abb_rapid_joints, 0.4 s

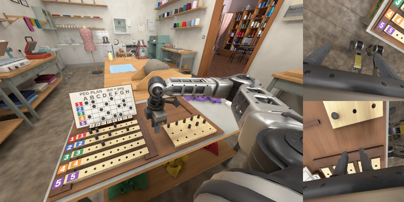R joints 81 66 -82 122 -93 91 -19, 366 -258 78, 0 0 -100, -97 26 0, 28. L joints -29 129 39 127 120 -74 55, 333 228 183, 0 0 -100, 0 -100 0, 110. Torso joints 346. Base. Head -36 33. Camera 112 -52 439, 68 -49 -55, -59 -81 0
T_ROB_R: MoveAbsJ [81.2,66.1,-82.4,122.3,-93.3,91.2,-18.9], vmax, fine, tool0;
T_ROB_R: g_MoveTo 28.2;
T_ROB_L: MoveAbsJ [-28.9,128.6,39.3,126.9,119.5,-73.6,54.9], vmax, fine, tool0;
T_ROB_L: g_MoveTo 110.0;
Set_torso [345.5];
Set_base [0.0,0.0,0.0];
Set_head [-36.0,33.1];

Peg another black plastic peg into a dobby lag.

T_ROB_R: MoveAbsJ [78.6,85.7,-80.8,124.8,-91.8,88.5,-35.8], vmax, fine, tool0;
T_ROB_L: MoveAbsJ [-28.9,128.7,39.3,126.9,119.5,-73.6,54.9], vmax, fine, tool0;
